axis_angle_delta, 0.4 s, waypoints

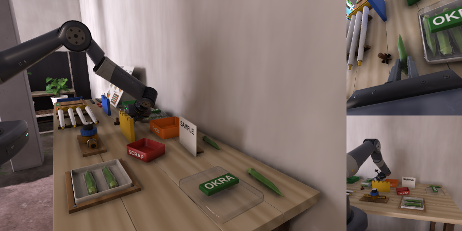R 580 248 26, -28 73 -63, 96 23 -17, 18. Base. Camera 509 -776 329, 26 93 -27, 96 -27 -2

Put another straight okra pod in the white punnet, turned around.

position: -0.9 -3.3 12.8; rotation: -0.22 -0.02 -0.98 24.1; gripper: 1.5
